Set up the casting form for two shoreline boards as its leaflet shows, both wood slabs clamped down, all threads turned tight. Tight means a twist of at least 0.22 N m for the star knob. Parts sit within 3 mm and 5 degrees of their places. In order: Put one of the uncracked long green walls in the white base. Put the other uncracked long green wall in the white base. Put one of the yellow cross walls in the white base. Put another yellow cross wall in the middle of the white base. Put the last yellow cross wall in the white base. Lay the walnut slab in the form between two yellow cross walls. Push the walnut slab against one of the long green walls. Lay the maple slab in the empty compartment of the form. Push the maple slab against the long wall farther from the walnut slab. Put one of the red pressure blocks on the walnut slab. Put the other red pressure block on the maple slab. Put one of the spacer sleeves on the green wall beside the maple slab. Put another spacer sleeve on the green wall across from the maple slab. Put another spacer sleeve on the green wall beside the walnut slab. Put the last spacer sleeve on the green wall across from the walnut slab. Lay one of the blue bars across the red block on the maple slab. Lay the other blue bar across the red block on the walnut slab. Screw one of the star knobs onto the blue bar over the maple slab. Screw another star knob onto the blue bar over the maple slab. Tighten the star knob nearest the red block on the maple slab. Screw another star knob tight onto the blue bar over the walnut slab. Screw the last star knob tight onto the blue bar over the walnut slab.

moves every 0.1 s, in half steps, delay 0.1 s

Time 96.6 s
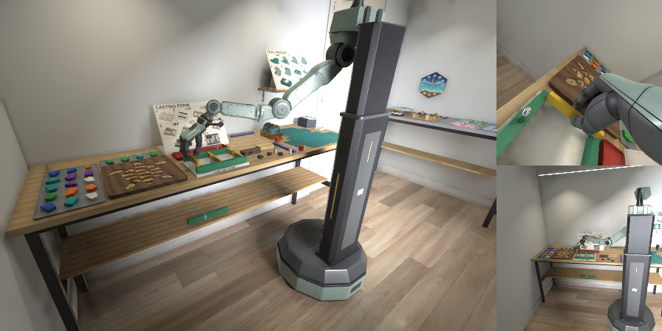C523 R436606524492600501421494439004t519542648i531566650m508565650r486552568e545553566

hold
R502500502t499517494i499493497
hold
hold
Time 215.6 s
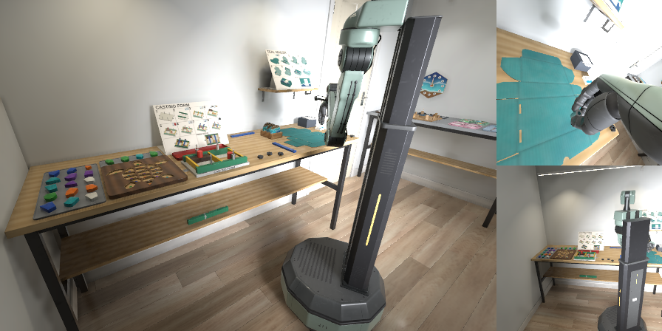C523 R634589656501600504515496599008t520541648i530569650m508568650r486552567e622589558

B500500481
R498500498t501507498 B500500489
hold
hold
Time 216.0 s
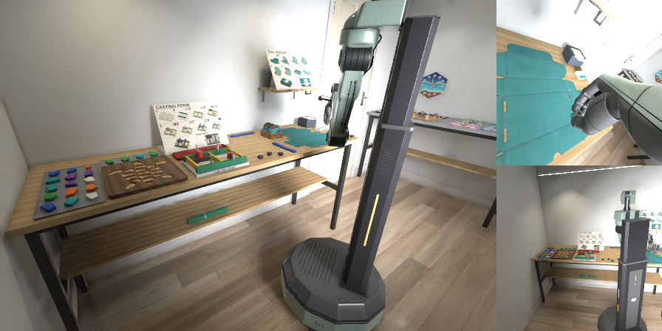C523 R641589656501600504520496598008t519542648i530569650m508568650r486552567e624589559

R478500494500494500500 B500500500
R455500488500488500500
R429500483500480500500
R408498477500472500500
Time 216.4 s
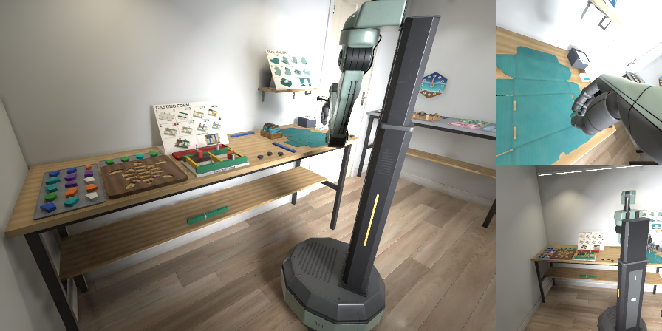C523 R635590654501600504514495599007t519542648i530569650m508568650r486552567e623590558

R399498475500470500500
R397500475500470500500t501509497m500497498
R397500475498470502500t501510497i499493498
R397500473498470502500
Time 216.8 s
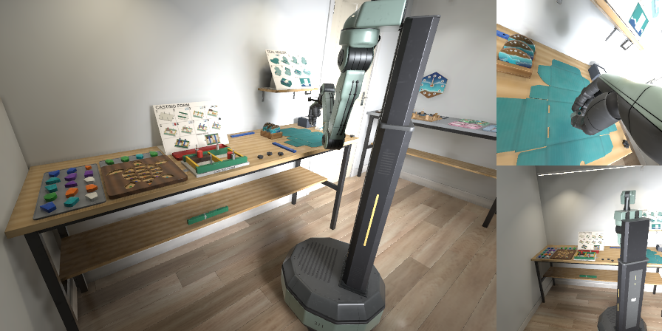C523 R612589648500600505491495599007t519542648i530569650m508568649r486552567e618591553

R397500473500470502500
R397500475500470502500
R397500475498470502500t502510497
R397500475498470502500
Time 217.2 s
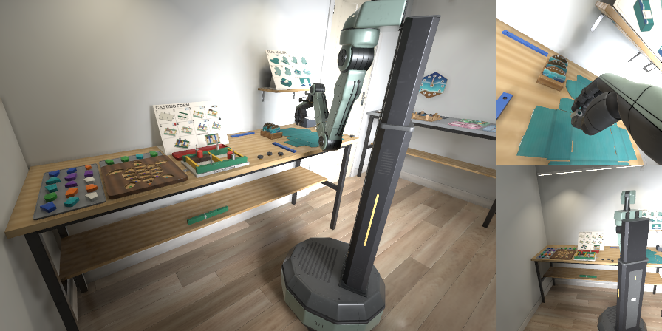C523 R589589642499600505469495595007t519542648i531568650m508568649r486552567e613592551

R397500475500470500500
R397500475500470502500
R395498476498470502500
R397498475498470502500
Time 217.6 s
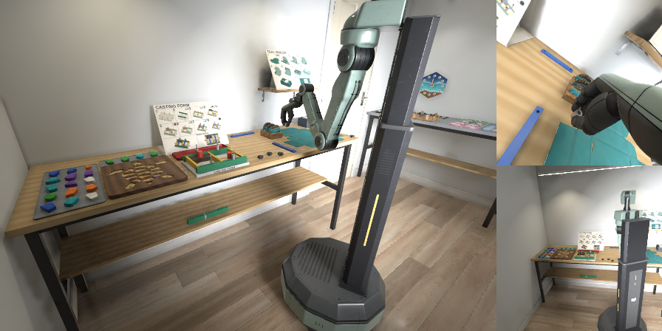C523 R563589636498600504445496584007t519542648i531568650m508568649r486552567e606591552

R397500475500470502500
R397500475500470502500
R399498471498470502500
R401498464498468502500
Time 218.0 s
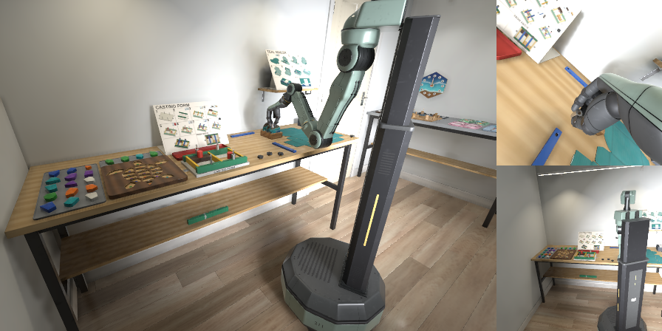C523 R543589631498600503430496571007t519542648i531568650m508568649r486552567e601590554

R404500458500466502500
R407500451500466502500
R412498444500466502500
R416498437500466502500
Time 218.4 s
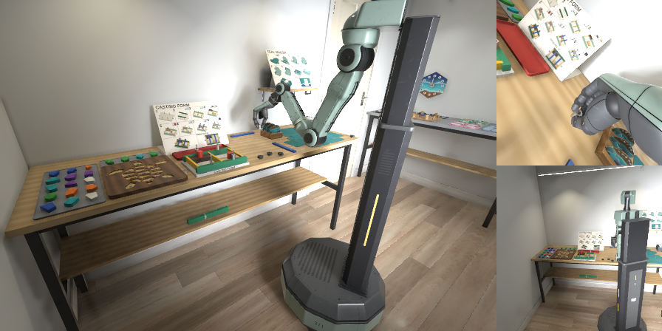C523 R522589620497600503414496550007t519542648i531568650m508568649r486552567e594588556

R421498430498466502500
R428500424498464502500
R435500419498464502500
R440500414498466502500
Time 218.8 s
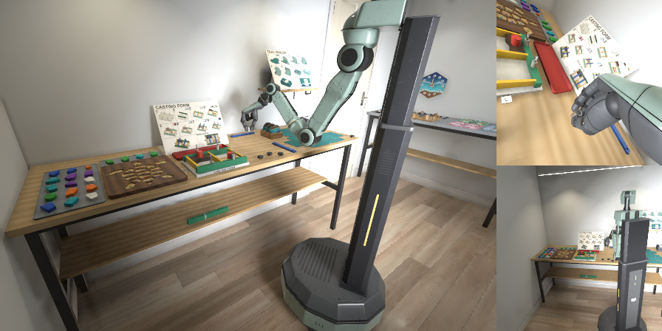C523 R505589604496600502403496525007t519542648i531568650m508568649r486552567e587587554

R448500410500466500500
R453498407500466500500
R455498405498466502500
R455500405498466502500
